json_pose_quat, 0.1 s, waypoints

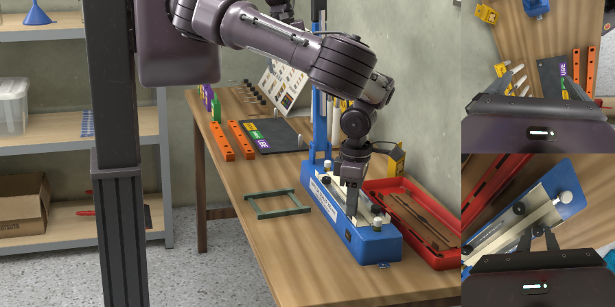R 402 -220 83, 0 -1 -100, -51 -86 1, 27. L 412 303 281, 19 -11 -98, -94 27 -22, 110. Base. Camera -105 -1372 726, 18 91 -38, 98 -20 -1
{"right": {"position": [0.402, -0.220, 0.083], "rotation": [0.004, 0.964, -0.264, -0.001], "gripper": 0.027}, "left": {"position": [0.412, 0.303, 0.281], "rotation": [0.045, -0.597, 0.794, -0.102], "gripper": 0.110}, "base": [0.000, 0.000, 0.000]}

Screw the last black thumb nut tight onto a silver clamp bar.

{"right": {"position": [0.401, -0.220, 0.083], "rotation": [0.002, 0.995, 0.097, 0.001]}, "left": {"position": [0.411, 0.303, 0.281], "rotation": [0.046, -0.597, 0.794, -0.102]}}
